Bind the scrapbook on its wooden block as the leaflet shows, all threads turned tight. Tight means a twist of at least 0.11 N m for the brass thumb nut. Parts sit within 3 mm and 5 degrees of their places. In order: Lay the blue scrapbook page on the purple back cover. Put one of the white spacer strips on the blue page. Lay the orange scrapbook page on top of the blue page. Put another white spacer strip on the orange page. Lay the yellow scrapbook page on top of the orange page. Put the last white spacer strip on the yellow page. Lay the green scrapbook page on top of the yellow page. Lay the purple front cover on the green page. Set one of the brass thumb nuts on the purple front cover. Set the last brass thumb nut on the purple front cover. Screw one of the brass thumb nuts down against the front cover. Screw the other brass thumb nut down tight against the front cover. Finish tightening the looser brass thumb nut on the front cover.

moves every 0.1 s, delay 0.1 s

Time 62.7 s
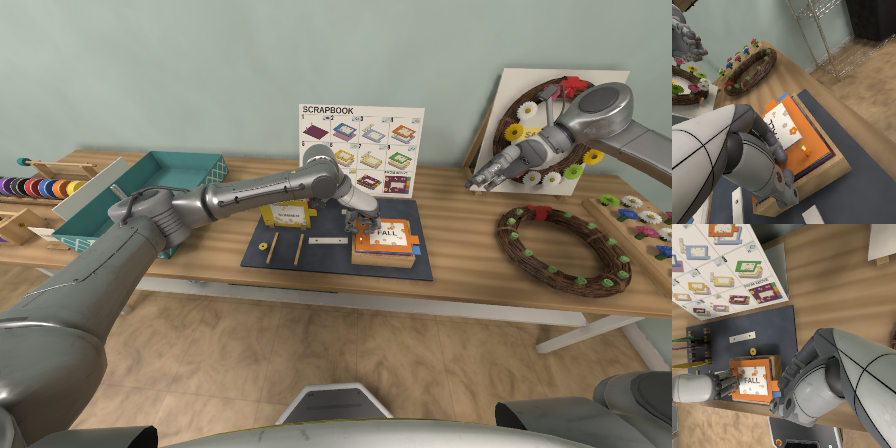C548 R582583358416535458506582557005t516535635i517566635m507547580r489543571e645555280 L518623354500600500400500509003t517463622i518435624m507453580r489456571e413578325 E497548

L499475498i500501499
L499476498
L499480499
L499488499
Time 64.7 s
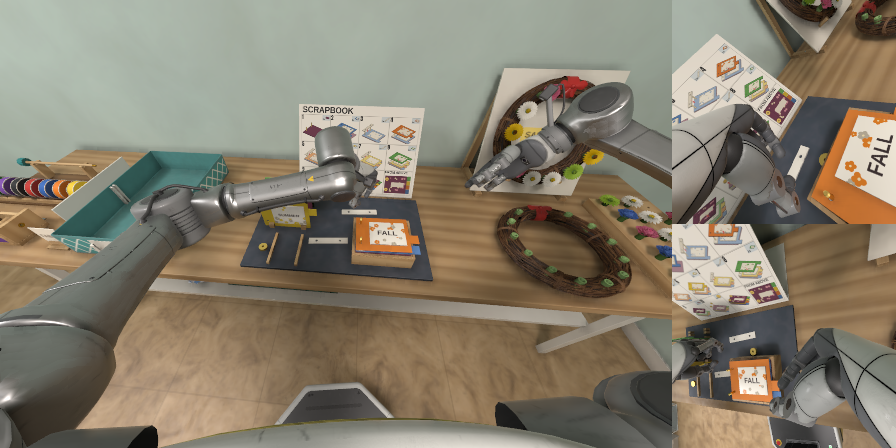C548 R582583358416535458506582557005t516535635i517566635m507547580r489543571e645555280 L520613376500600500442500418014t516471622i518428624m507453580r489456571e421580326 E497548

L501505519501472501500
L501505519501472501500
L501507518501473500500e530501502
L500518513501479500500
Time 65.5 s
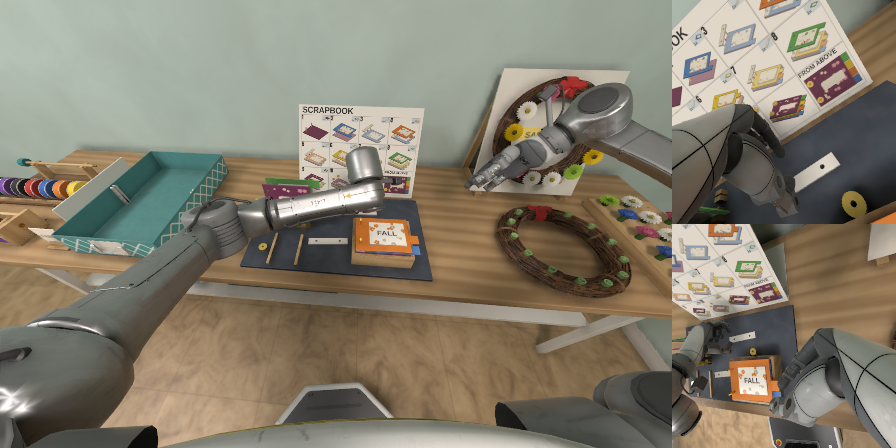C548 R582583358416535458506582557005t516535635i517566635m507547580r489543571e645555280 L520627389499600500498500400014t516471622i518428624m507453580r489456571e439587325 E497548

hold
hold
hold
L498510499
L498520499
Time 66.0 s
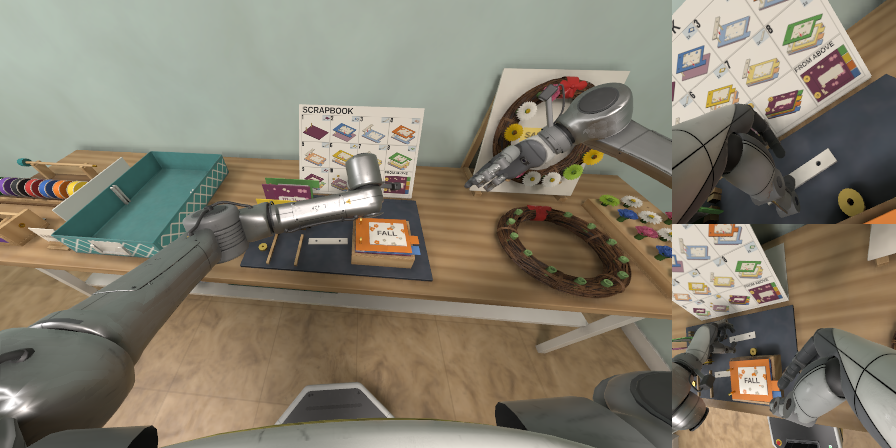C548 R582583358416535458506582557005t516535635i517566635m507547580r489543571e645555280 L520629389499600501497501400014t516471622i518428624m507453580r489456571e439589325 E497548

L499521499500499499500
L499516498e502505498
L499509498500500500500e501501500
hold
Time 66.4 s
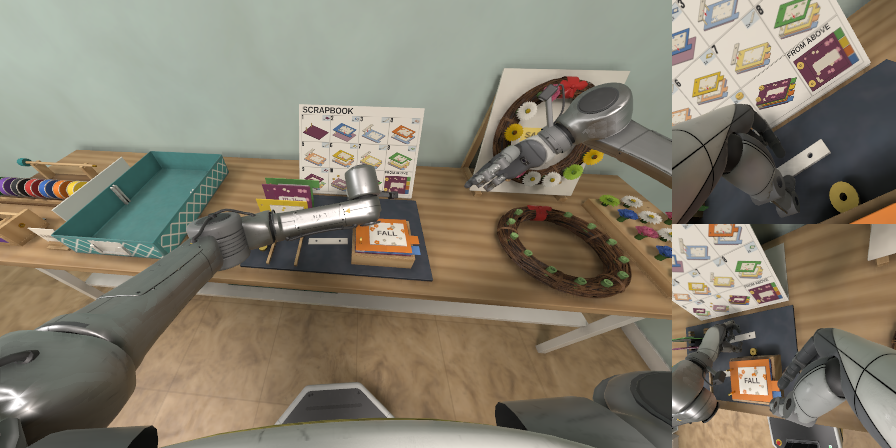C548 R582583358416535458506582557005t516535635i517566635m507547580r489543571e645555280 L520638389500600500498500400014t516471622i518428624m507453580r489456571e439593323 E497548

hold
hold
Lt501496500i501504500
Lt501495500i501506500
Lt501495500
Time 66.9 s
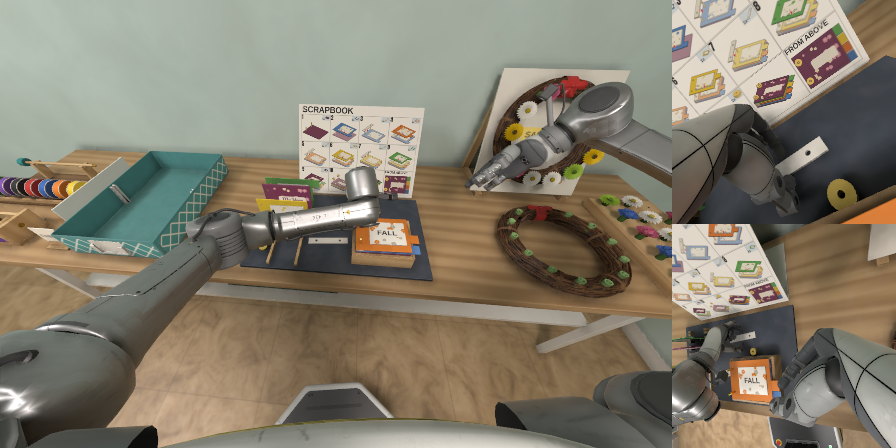C548 R582583358416535458506582557005t516535635i517566635m507547580r489543571e645555280 L520638389500600500498500400012t516469622i518429624m507453580r489456571e439592323 E497548

Lt501495500i500506500
Lt501495500i500506500
Lt500498499i500502499
L499501499t500495498i501505497m500500498r500500498
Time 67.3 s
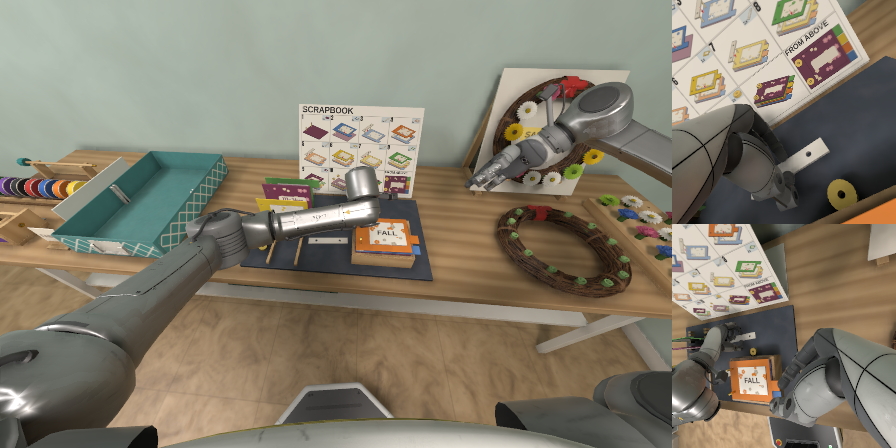C548 R582583358416535458506582557005t516535635i517566635m507547580r489543571e645555280 L520638389500600500498500400006t517466623i518434625m507453580r489456571e439592323 E497548

Lt500494498m500500497r500500497
Lm500500496r500500497
Lt501493498i501505498m500500496r500500497
Lt500493497i501506497m500500497r500500497
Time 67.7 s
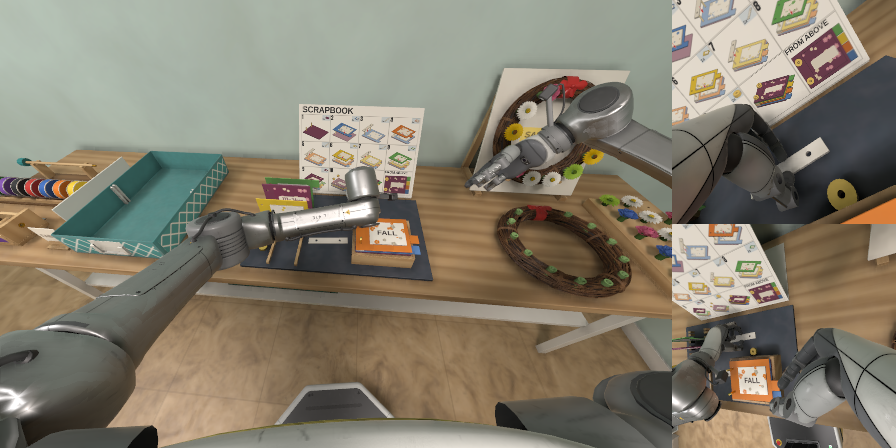C548 R582583358416535458506582557005t516535635i517566635m507547580r489543571e645555281 L520638389500600500498500400006t517466623i518434624m507453577r489456568e439592323 E497548

Lt500492497i501507497m500500497r500500497
Lt500491497i501508497m500500497r500500497
hold
Lt500491497m500500497r500499497
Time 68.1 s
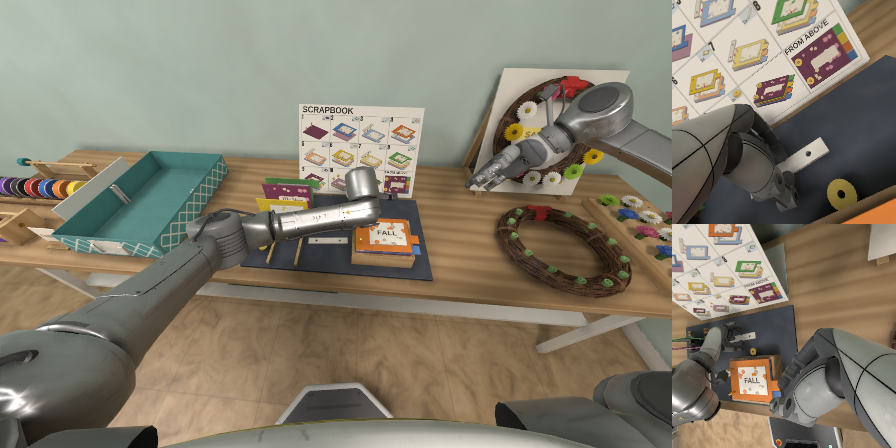C548 R582583358416535458506582557005t516535635i517566635m507547580r489543571e645555281 L520638389500600500498500400006t517466622i518434624m507453573r489456565e439592323 E497548

L499495499
L499487499t500491497m500500497r500499498
L499475499t501491497m500499498r500499498
L499463499
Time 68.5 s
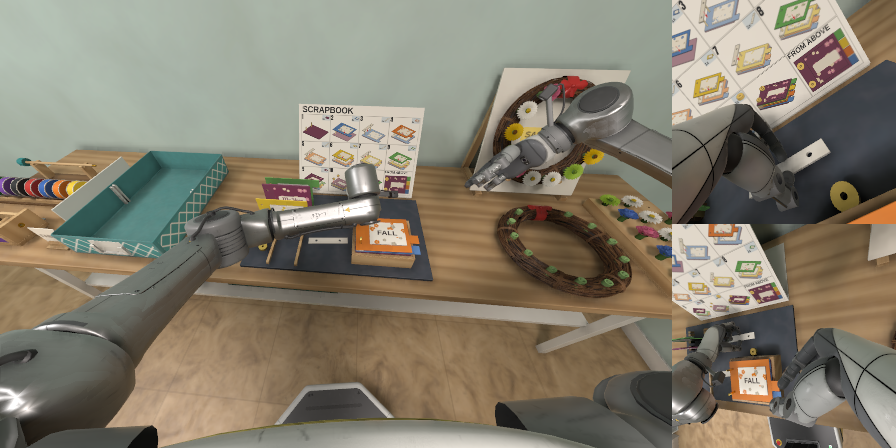C548 R582583358416535458506582557005t516535635i517566635m507547580r489543571e645555280 L520635389500600500498500400006t517465622i518434624m507453569r489455562e439592323 E497548

L499455497500503500500
L499451494499507500500t500492497m500499499r499499499e493475510
L499461489499514499500t500492497e486478508
L498477483499522499500t500492497
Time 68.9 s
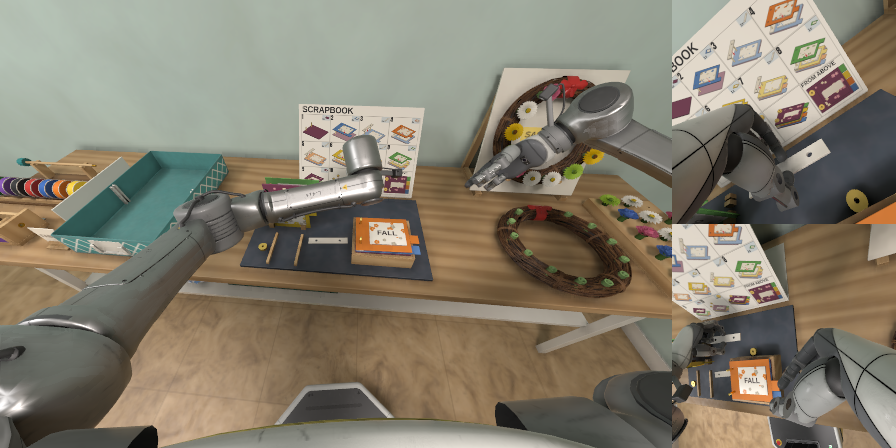C548 R582583358416535458506582557005t516535635i517566635m507547580r489543571e645555280 L520616387500600500491500400007t517465622i518434624m507452568r489454560e437584327 E497548

L497490479499527499500t500492497
L496496478498529499500t500492497
L497497478498530499500t500492498
L498498478498530499500t500492498
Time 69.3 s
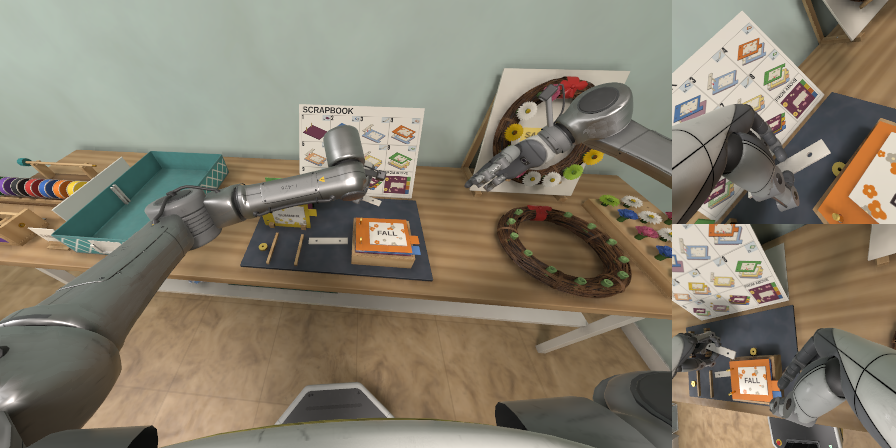C548 R582583358416535458506582557005t516535635i517566635m507547580r489543571e645555280 L519612379501600498453499412007t517465622i518434624m507451568r488453560e426581327 E497548

L498498478498529498500t500492498
L497497478498529498500t500492497
L497497478498529498500t500492497
L497497478498529499500t500492497
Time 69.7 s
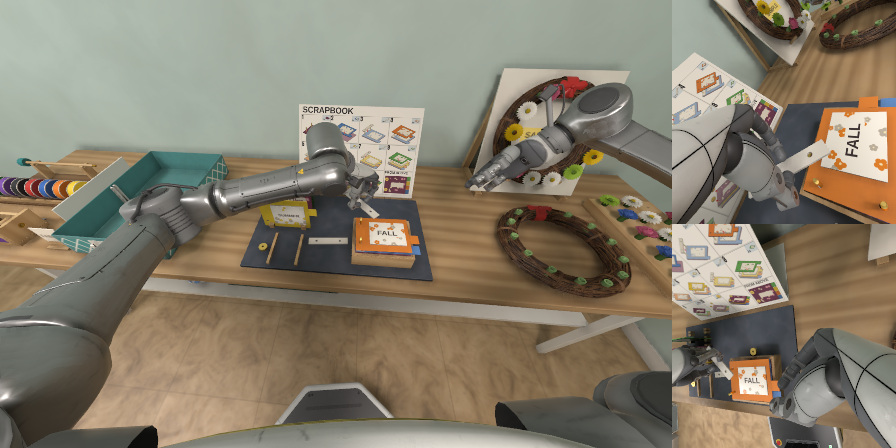C548 R582583358416535458506582557005t516535635i517566635m507547580r489543571e645555280 L519611370501600496420498440007t517465622i518434624m507451568r488453560e417579326 E497548

L498498478498530499500t500492497
L498497478498530499500t500492497i502508496
L498497478498529498500t500492498
L498497478498528498500t500492498
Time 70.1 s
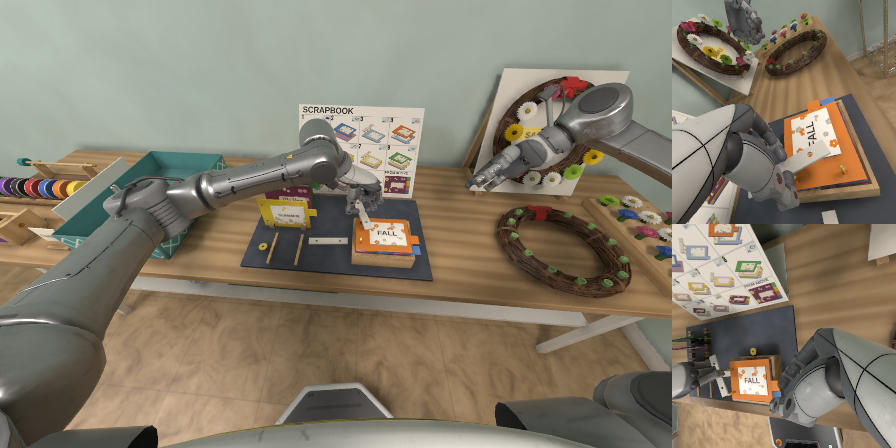C548 R582583358416535458506582557005t516535635i517566635m507547580r489543571e645555280 L518610360500600494402499480007t517465622i519434624m507451568r488453560e413575326 E497548

L498502482498523499500t500492497
L498510489498515500500t500492497
L499512495499507500500t500492497
Lt500492497
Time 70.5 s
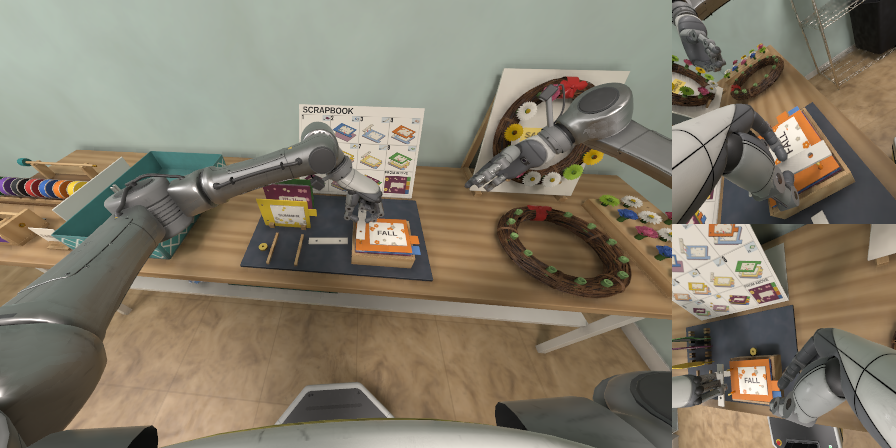C548 R582583358416535458506582557005t516535635i517566635m507547580r489543571e645555280 L517613354499600493400500508007t517465622i519434624m507451568r488453560e414574327 E497548

L499501499t500492497
Lt500492497
Lt500492497
Lt500492497
Lt500492497
L499500498500499500500t501492497
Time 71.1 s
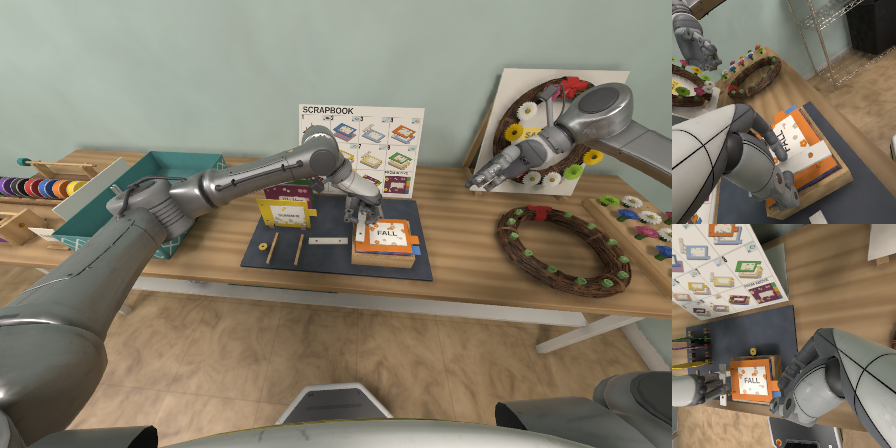C548 R582583358416535458506582557005t516535635i517566635m507547580r489543571e645555280 L517614354499600492400500509007t517465622i519434624m507451568r488453560e414575326 E497548

L499502498500497499500
L499503499500496498500
L500504499500496498500
L500504499500497499500
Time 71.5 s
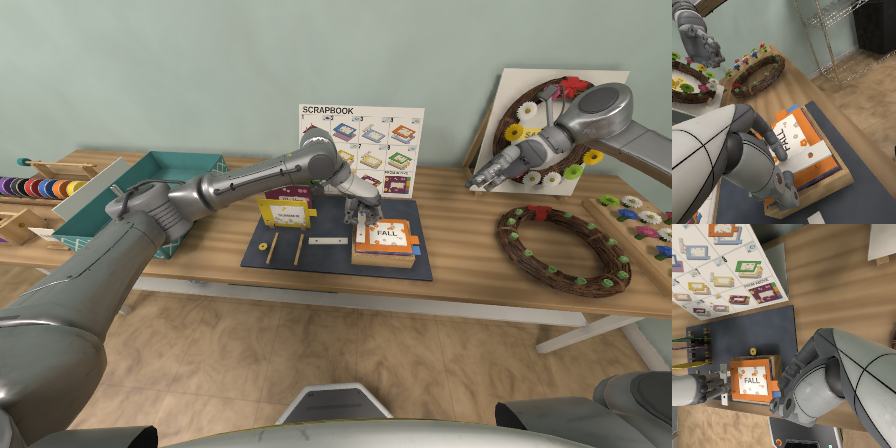C548 R582583358416535458506582557005t516535635i517566635m507547580r489543571e645555280 L518615354501600492400501505007t517465622i519434624m507451568r488453560e413576326 E497548

L499505499
L499504499
L499504499
L499504499
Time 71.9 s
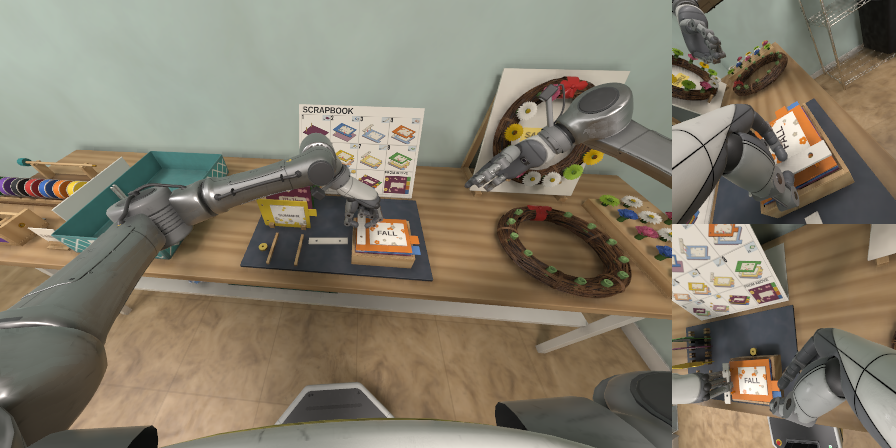C548 R582583358416535458506582557005t516535635i517566635m507547580r489543571e645555280 L518617354502600492400502503007t517465622i519434624m507451568r488453560e413578325 E497548

L499504499
L499504499
L499504498
L499504498
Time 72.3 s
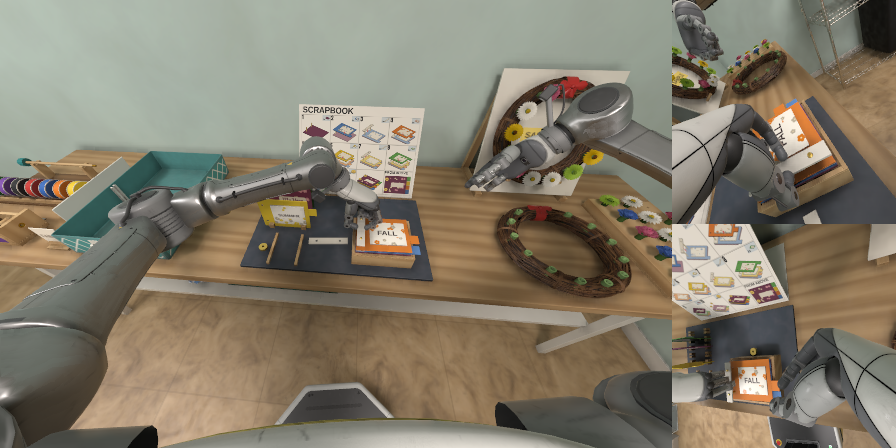C548 R582583358416535458506582557005t516535635i517566635m507547580r489543571e645555280 L518620354502600492400502503007t517465622i519434624m507451568r488453560e413579324 E497548

L500504499
L500504499
L499504499
L499503499
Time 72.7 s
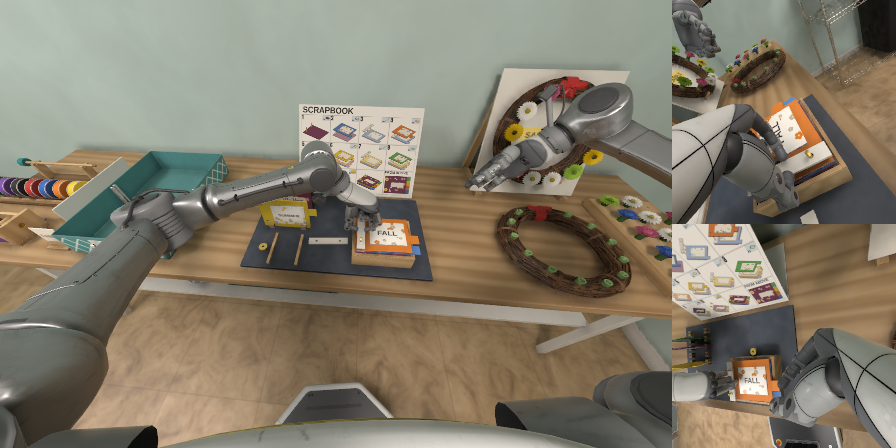C548 R582583358416535458506582557005t516535635i517566635m507547580r489543571e645555280 L518622354502600492400502503007t517465622i519434624m507451568r488453560e413581324 E497548

L499503499
L499503499
hold
hold
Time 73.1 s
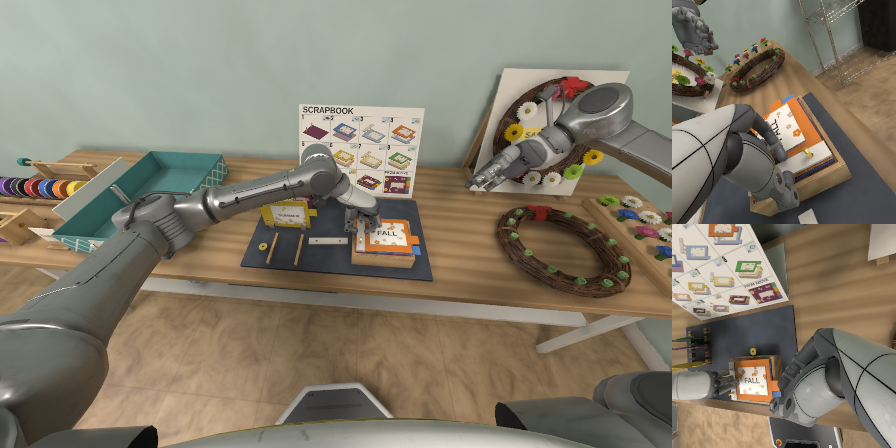C548 R582583358416535458506582557005t516535635i517566635m507547580r489543571e645555280 L518623354502600492400502503007t517465622i519434624m507451568r488453560e413582324 E497548

hold
Lt500496499i500504499
Lt500501500i500501500
Li500499500
Lt500501500
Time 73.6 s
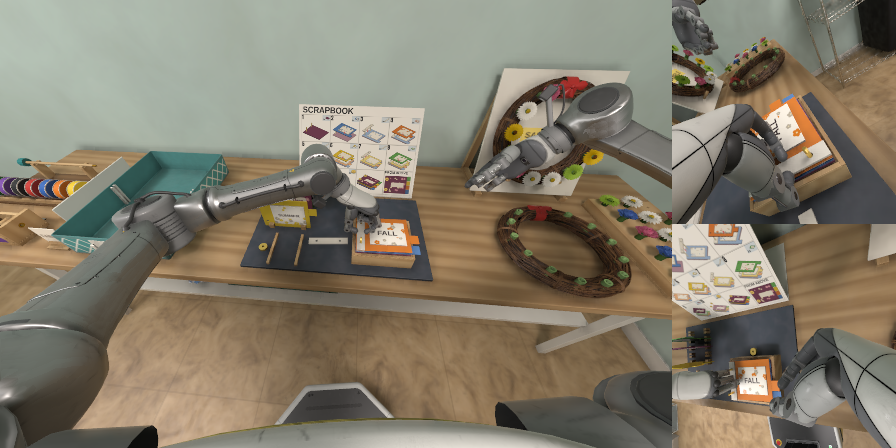C548 R582583358416535458506582557005t516535635i517566635m507547580r489543571e645555280 L518623354502600492400502503007t517466622i519434624m507451568r488453560e413582324 E497548

Lt500501500i500497500m500500501r500500501
Lt499505500i499495500m500501506r500502505
Li499494500m500502508r500501505
Lm500502508r501501506
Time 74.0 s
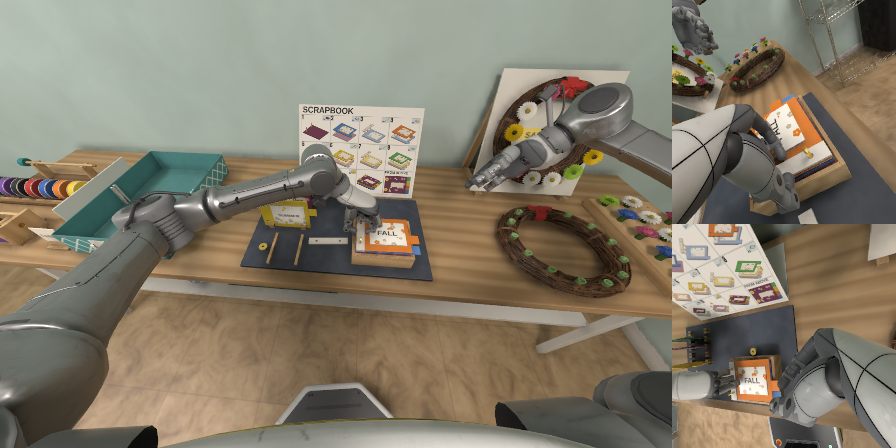C548 R582583358416535458506582557005t516535635i517566635m507547580r489543571e645555280 L518623354502600492400502503012t516469622i519430624m507452571r489455563e413582324 E497548

Li499498500m500500506r501501506
hold
Lm500499503r500501504
L499499499
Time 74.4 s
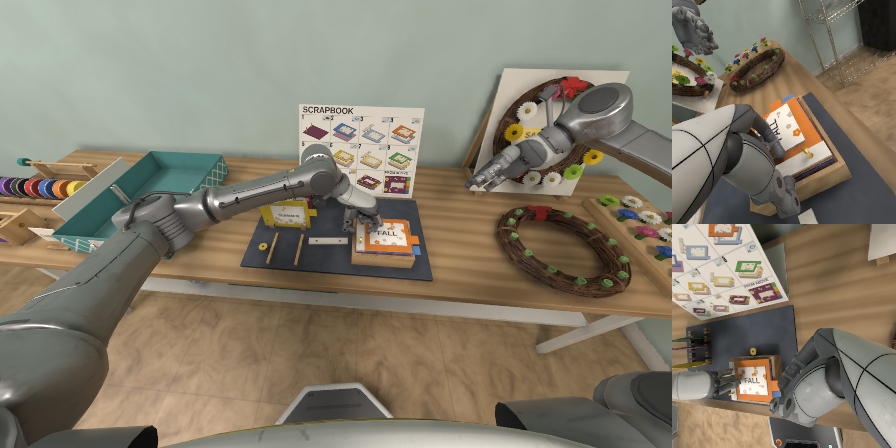C548 R582583358416535458506582557005t516535635i517566635m507547580r489543571e645555280 L518623354502600492400502503015t516471622i518427624m507453579r489456570e413582324 E497548

hold
hold
L499494499
L499486499
L495476498501500500500
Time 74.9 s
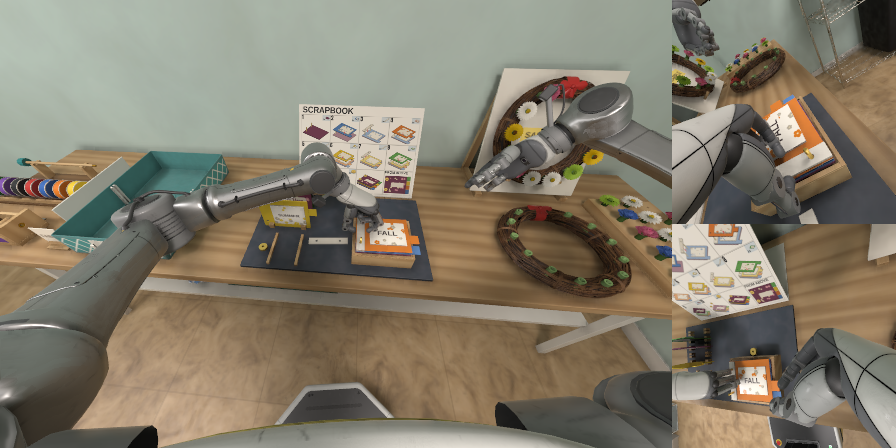C548 R582583358416535458506582557005t516535635i517566635m507547580r489543571e645555280 L518622354502600492400502503015t516471622i517427624m507453580r489456571e413581324 E497548

L489466496
R492499499502500500500 L476460494502499500500
R481501500506500500500 L462456492503499500500e466472495
R465503502511500499500 L452457490503499501500e460471490
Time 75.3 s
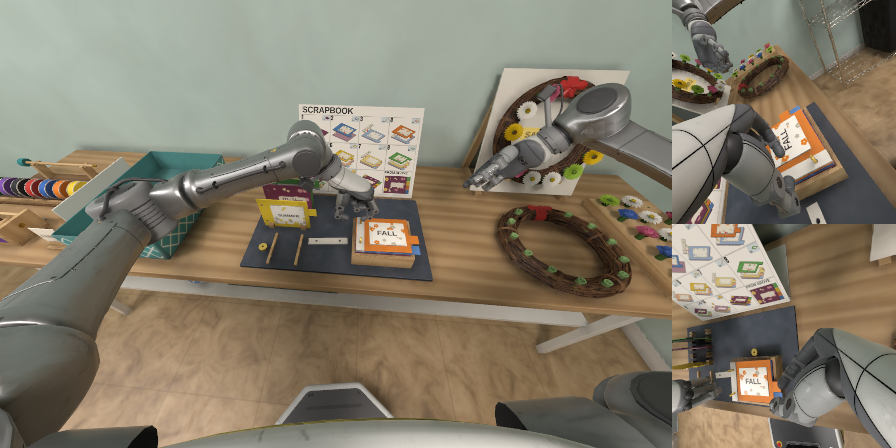C548 R580583359416536459506581559005t516535635i517566635m507547580r489543571e645555280 L510607353502600495400502502015t516471622i517427624m507453580r489456571e407574324 E497548

R450505504516500498500 L447458491503499501500
R440506505519500498500 L444463494502499501500
R436507505521500498500 L440470496501498501500
R435508505521501498500 L437477499500498501500
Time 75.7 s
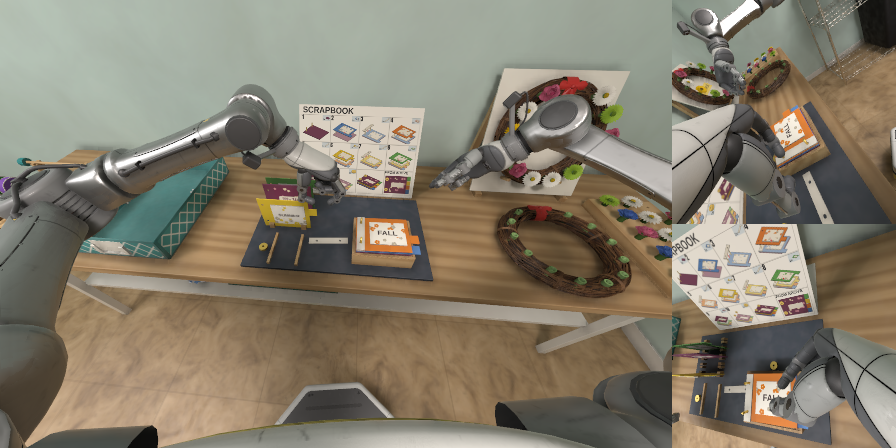C548 R559587362418547468507564576005t516535635i517566635m507547580r489543571e644558283 L488590351501600500400501500015t516471622i517427624m507453580r489456571e389563318 E497548

R435508505521501498500 L435484503500498501500
R435508505521500499500 L433488505499497501500
R435508505521500499500 L433490505499497500500
R435508505521501498500 L434490505499498500500
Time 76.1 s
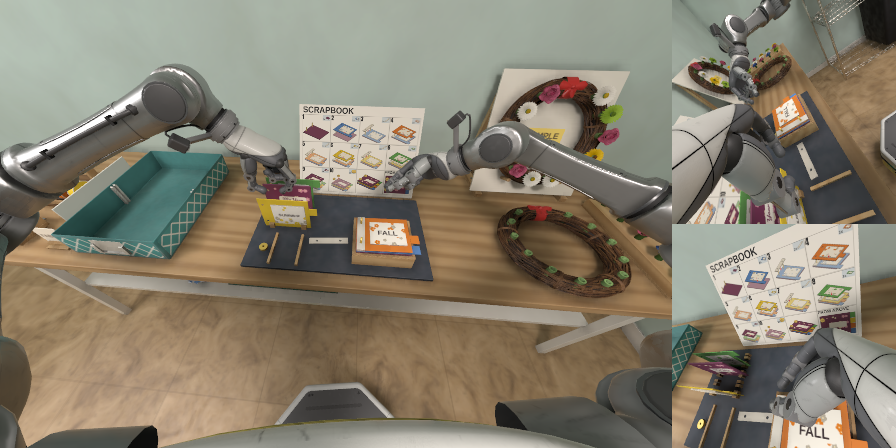C548 R532591365419557484508538592005t516535635i517566635m507547580r489543571e638564293 L461584352500600501400500496015t516471622i517427624m507453580r489456571e371557304 E497548

R435508505522501498500 L437490505499497501500
R437510505521500498500 L447492504
R441511504518501498500 L463494503e488490484
R450513504513501499500 L480497501500499500500
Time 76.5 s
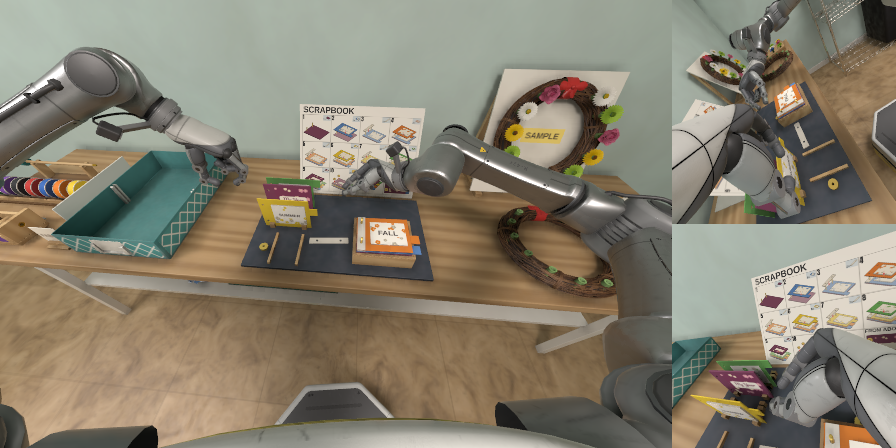C548 R505596369421562501509509599005t516535635i517566635m507547580r489543571e625572308 L437580354501600500400501493015t516471622i517427624m507453580r489456571e361553291 E497548

R461516503508501500500 L493498500
R471517502
R478516501 L501499499
R486511501
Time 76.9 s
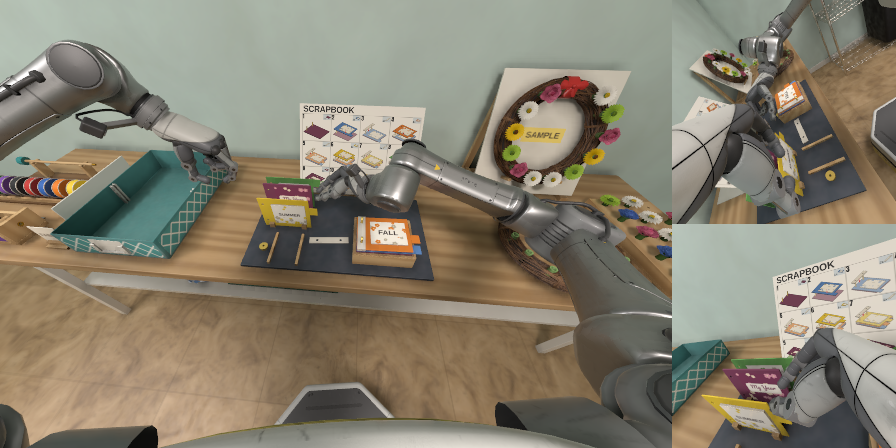C548 R489602370421561508509499600005t516535635i517566635m507547580r489543571e610583316 L434579355501600500400501492015t516471622i517427624m507453580r489456571e359550288 E497548

R494505500
hold
hold
hold
hold
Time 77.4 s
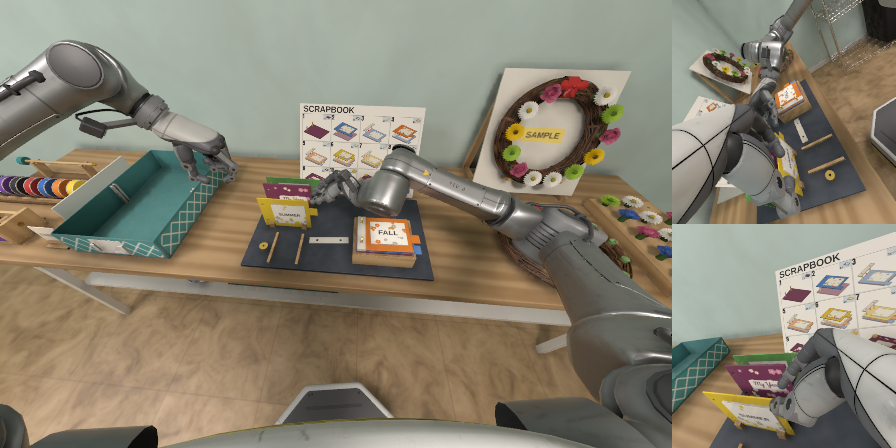C548 R486604371422561508510499600005t516535635i517566635m507547580r489543571e606586317 L433579355500600500400500492015t516471622i517427624m507453580r489456571e359550288 E497548

hold
R503499500 L502499499
L503499499
hold
hold
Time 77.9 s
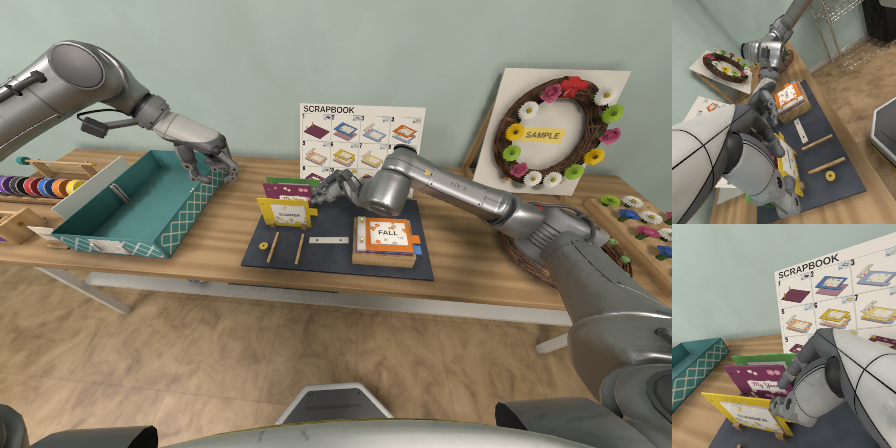C548 R487604371422562508510499600005t516535635i517566635m507547580r489543571e607585317 L434579355500600500400500492015t516471622i517427624m507453580r489456571e359550288 E497548

hold
R496503499
R492507499501500500500
R490508499
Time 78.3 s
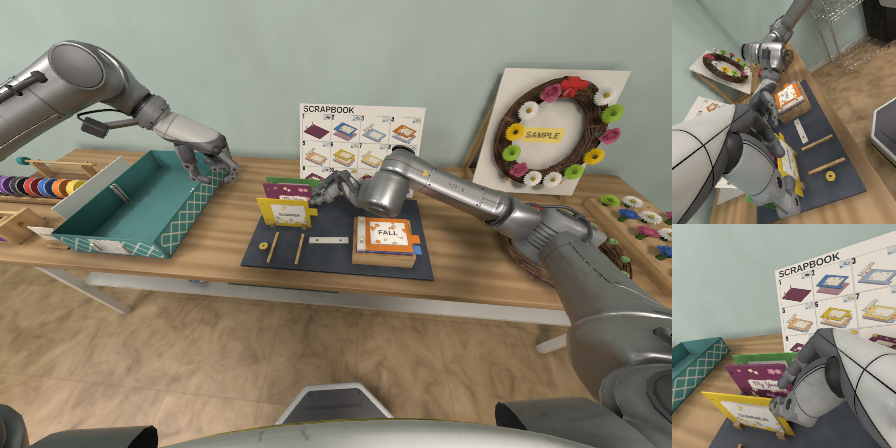C548 R485606371422561508510499600005t516535635i517566635m507547580r489543571e606586317 L434579355500600500400500492015t516471622i517427624m507453580r489456571e359550288 E497548

R489508499
R490508500
R492506500
R496503499501500500500
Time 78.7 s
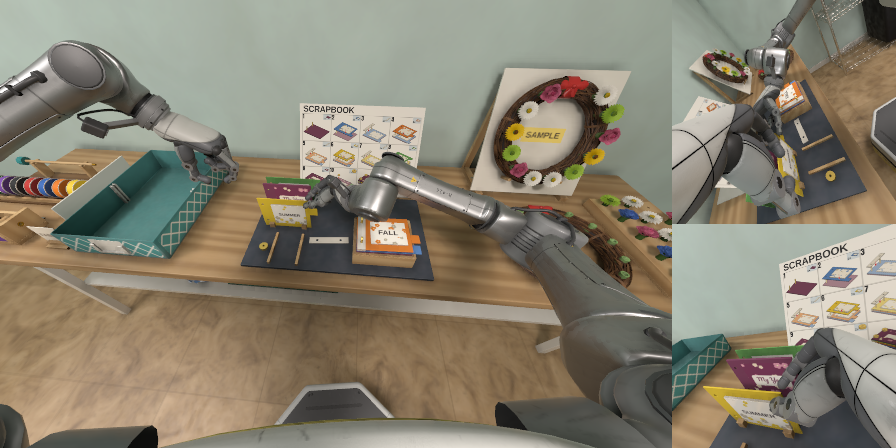C548 R481609371422562509510499600005t516535635i517566635m507547580r489543571e602589318 L434579355500600500400500492015t516471622i517427624m507453580r489456571e359550288 E497548

hold
hold
hold
Rt501504500i500497500
Rt501506500i500496500
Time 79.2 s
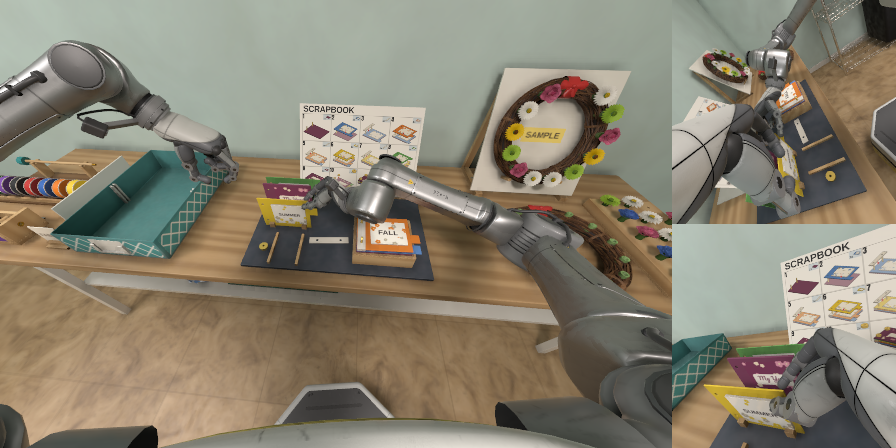C548 R480610371422562509510498600005t516536635i517566635m507547580r489543571e601590318 L434579355500600500400500492015t516471622i517427624m507453580r489456571e359550288 E497548

Ri500495500
Rt501505500i501495500
Rt501505500i501495500
Rt501505500i501495500
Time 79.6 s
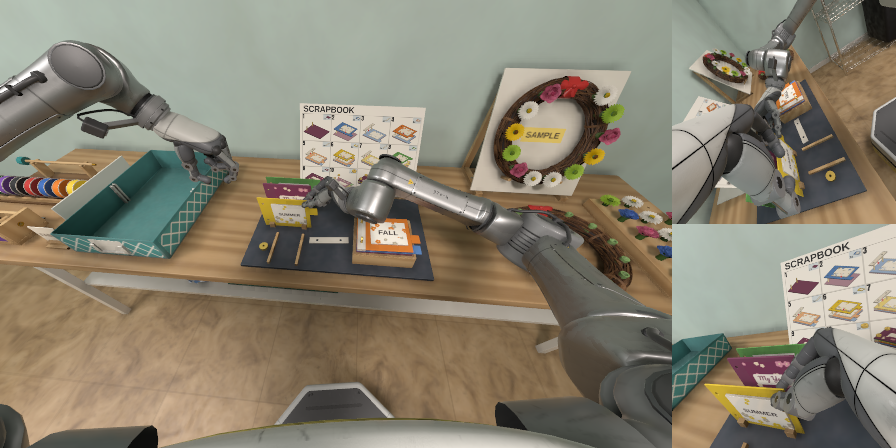C548 R480610371422562509510498600000t517542635i518560636m506547580r489543571e601590318 L434579355500600500400500492015t516471622i517427624m507453580r489456571e359550288 E497548

Rt500503499i500496499
Rt501511495i502489495m500500498r500501498
Rt502519492i503482492m500500496r500500497
Rt502521491i503480491r500500497
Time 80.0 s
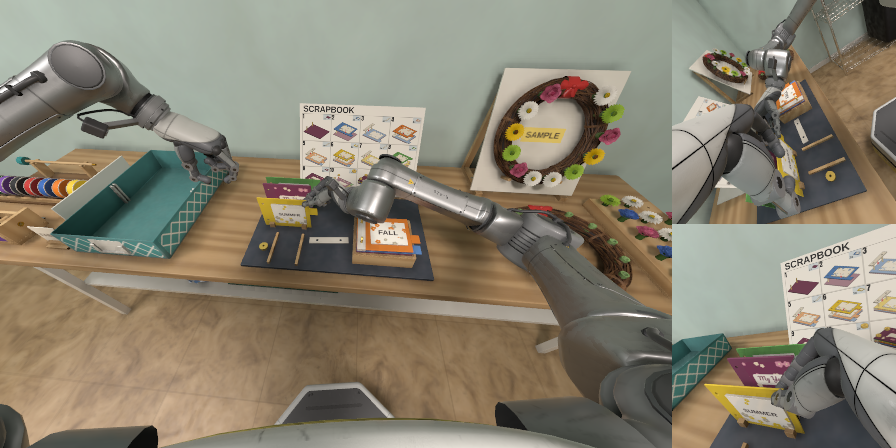C548 R480610371422562509510498600000t517544634i518558635m506547579r489544570e601590318 L434579355500600500400500492015t516471622i517427624m507453580r489456571e359550288 E497548

Rt502520491i503481491m500500497r500500497
Rt502520492i502480491m500500497r500500497
Rt502520492m500500497r500500497
Rt502520492m500500497r500501497
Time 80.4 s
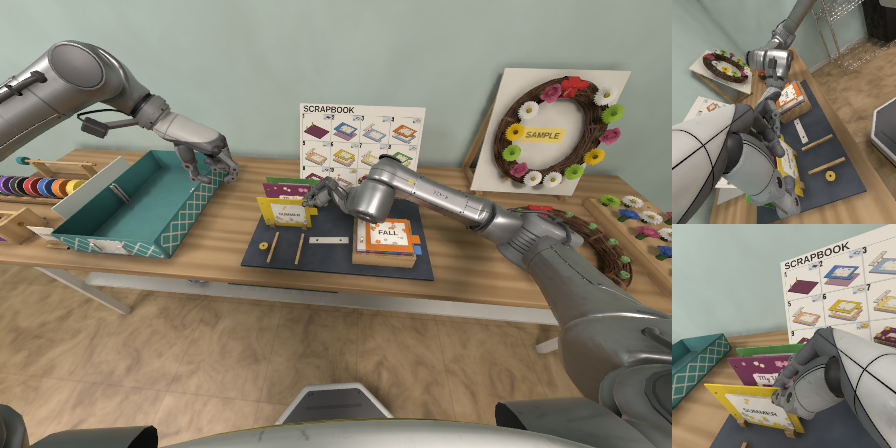C548 R480610371422562509510498599000t518545634i520557635m507547574r489543566e601590318 L434579355500600500400500492015t516471622i517427624m507453580r489456571e359550288 E497548

R501493499t503520491m500500497r500501497
R501482499t503521492i503482492m500500497r500501497
R510470498t503521492m500500497
R525460497t503520492m500501497r500501498
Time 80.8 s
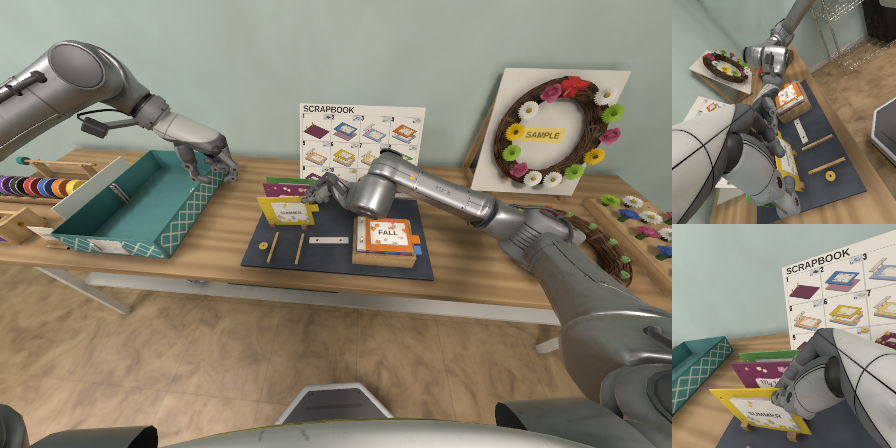C548 R480605371422561509510498600000t518545634i520557635m507547571r489545562e601588319 L434579355500600500400500492015t516471622i517427624m507453580r489456571e359550288 E497548

R538454496499500500500
R546454495497500500500t503519492i501480491r500502499
R548464496491500500500
R547480497482501500500
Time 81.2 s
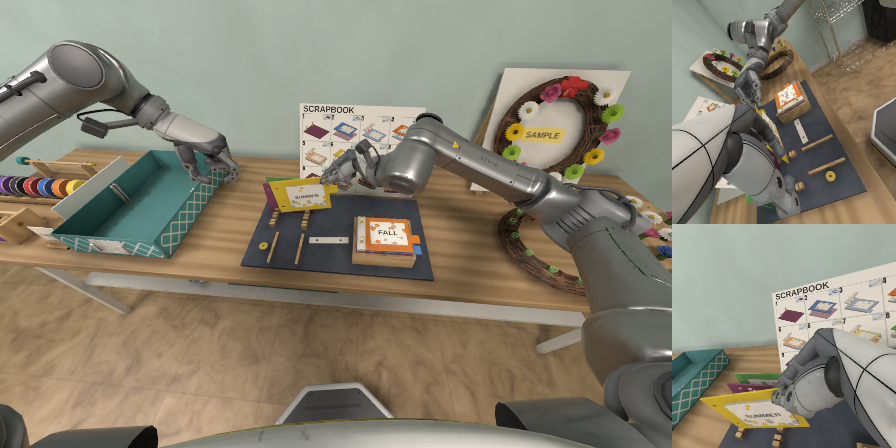C548 R496587370422562508511501599000t518545634i518557635m507548568r489546560e613574317 L434579355501600500400501492015t516471622i517427624m507453580r489456571e359550288 E497548

R543494499475501500500
R538505500472502501500
R535510500471502501500
R534512499471502501500
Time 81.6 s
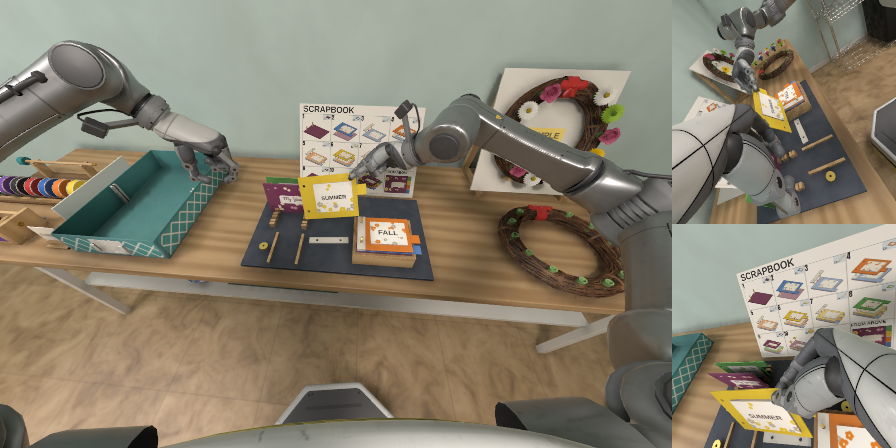C548 R514586368421560488513536592000t518545634i518557635m507548568r489547560e624564310 L434579355500600500400500492015t516471622i517427624m507453580r489456571e359550288 E497548

R533512499471501500500
R533513499471501500500
R533513499471502500500
R533514499471502500500
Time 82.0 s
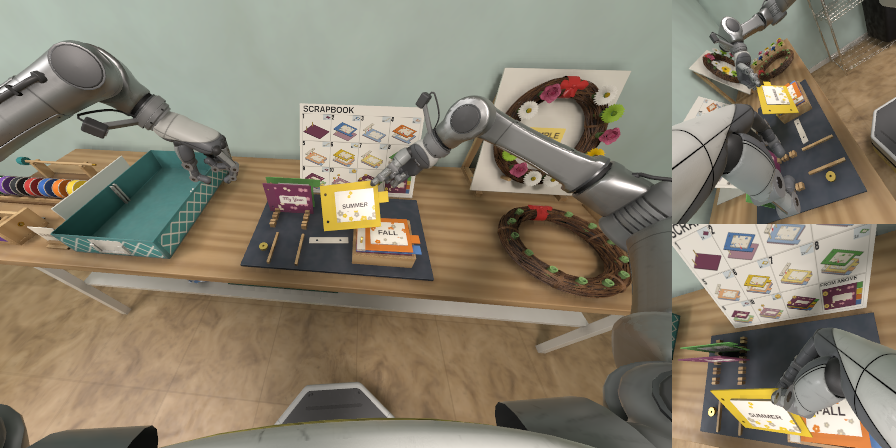C548 R528590367420550466515571569000t518545634i518557635m507548568r489547560e627564308 L434579355500600500400500492015t516471622i517427624m507453580r489456571e359550288 E497548

R533514498471502500500
R533514498471502500500
R532513498471502500500
R532514497470502500500
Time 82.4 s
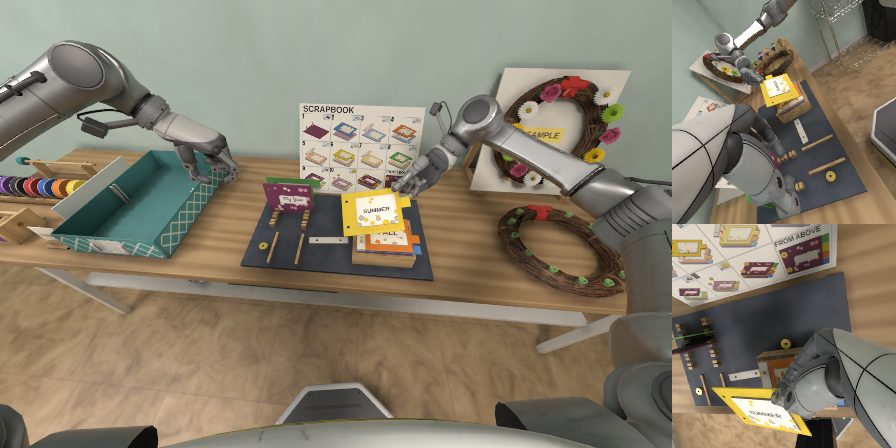C548 R542595366418531452516593532000t518545634i518557635m507548568r489547560e626567308 L434579355500600500400500492015t516471622i517427624m507453580r489456571e359550288 E497548

R528517497475501500500
R520522498482500500500t503520491i504481491
R511524498490500500500
R504522498496500500500
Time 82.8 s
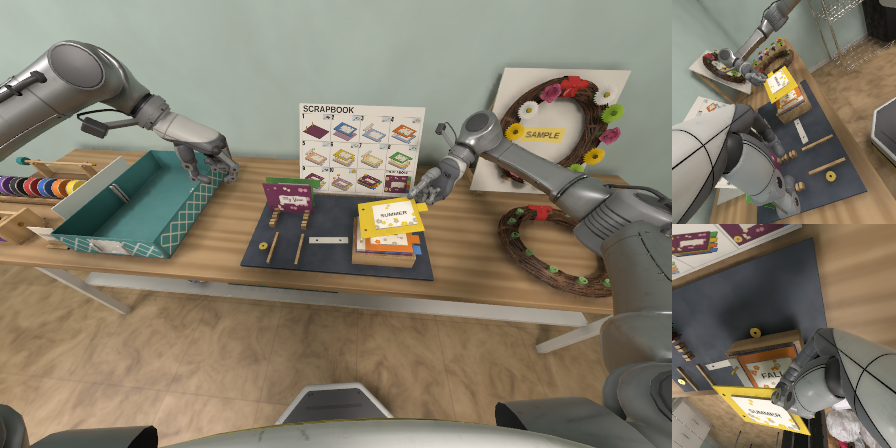C548 R552603365417513446516599501000t518544634i518557635m507548568r489547560e622571310 L434579355500600500400500492015t516471622i517427624m507453580r489456571e358550288 E497548

R500516498
hold
Rt503521492
Rt503521492
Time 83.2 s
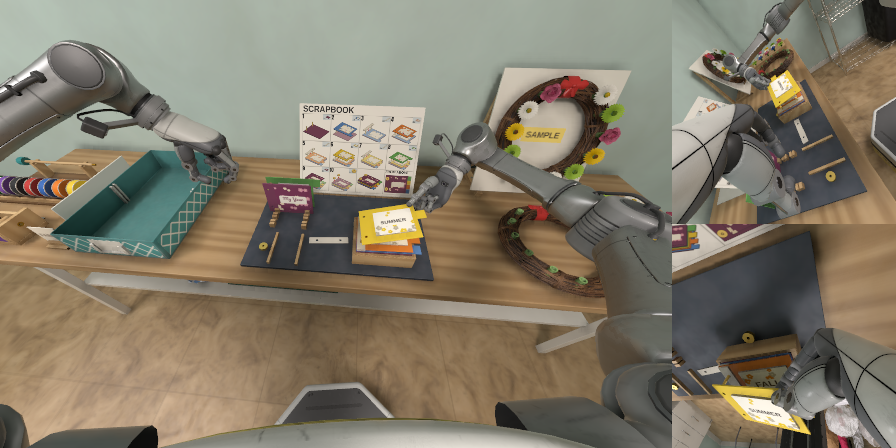C548 R553608365417512445515599499000t517544634i518557635m507548568r489547560e621574311 L434579355500600500400500492015t516471622i517427624m507453580r489456571e359550288 E497548

Rt503521492
Rt503521491
Rt503521491
Rt503521491
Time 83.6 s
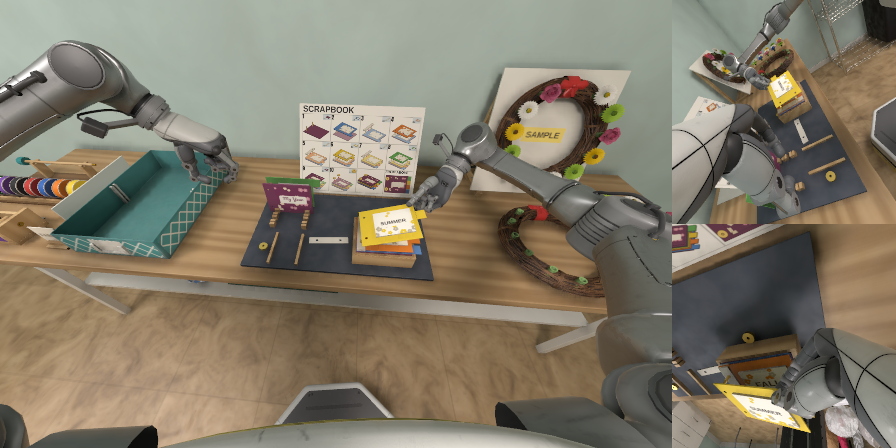C548 R553608365417512445516599499000t517544634i518557635m507548568r489547560e621574311 L434579355500600500400500492015t516471622i517427624m507453580r489456571e359550288 E497548

Rt503521491
R499499498t503521491
Rt503521491
Rt503521491
